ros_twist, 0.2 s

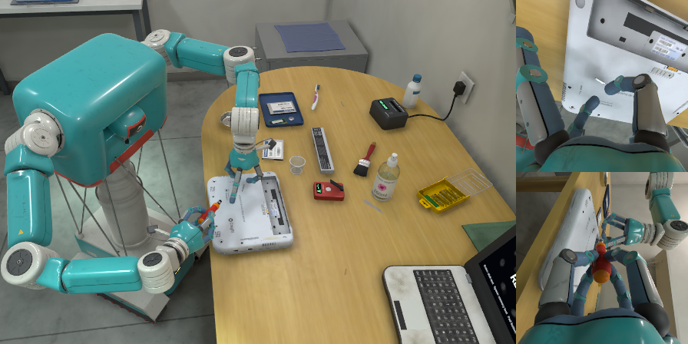R 522 -197 852, -3 98 -19, 70 16 70, 17, tips 0 -16 122, 14 0 122, 0 14 122, -16 0 122. L 530 -5 813, 0 -2 -100, 99 15 0, 15, tips 0 14 111, 96 0 109, 0 -14 111, -96 0 109. Base. Camera 921 -764 1674, -30 65 -69, 90 44 3

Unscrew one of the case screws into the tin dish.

right_twist: {linear: {x: -0.002, y: 0.000, z: -0.003}, angular: {x: 0.00, y: 0.00, z: 0.00}}
right_gripper: {position: 0.002}
right_thumb: {thumb_x: 0.000, thumb_y: 0.000, thumb_z: 0.000}
right_index: {index_x: 0.000, index_y: 0.000, index_z: 0.000}
right_middle: {middle_x: 0.000, middle_y: 0.000, middle_z: 0.000}
right_ring: {ring_x: 0.000, ring_y: 0.000, ring_z: 0.000}
left_twist: {linear: {x: 0.000, y: -0.004, z: -0.008}, angular: {x: 0.06, y: 0.01, z: 0.44}}
left_gripper: {position: 0.015}
left_thumb: {thumb_x: 0.000, thumb_y: 0.000, thumb_z: 0.000}
left_index: {index_x: 0.000, index_y: 0.000, index_z: 0.000}
left_middle: {middle_x: 0.000, middle_y: 0.000, middle_z: 0.000}
left_ring: {ring_x: 0.000, ring_y: 0.000, ring_z: 0.000}
cmd_vel: {linear: {x: 0.000, y: 0.000}, angular: {z: 0.00}}
